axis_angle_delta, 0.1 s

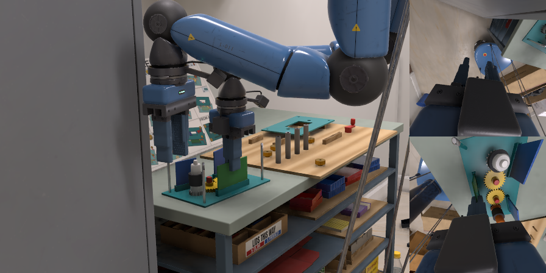R 409 1 66, 0 0 -100, 98 -22 0, 3. L 370 289 173, 0 0 -100, 0 -100 0, 39. Base. Camera -204 1116 451, 51 -83 -24, -86 -51 -4

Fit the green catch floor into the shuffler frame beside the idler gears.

right position: 0.0 0.0 -0.1; rotation: 0.99 -0.16 -0.02 0.1; gripper: 2.5
left position: 0.0 0.0 0.0
base: 0.0 0.0 0.0
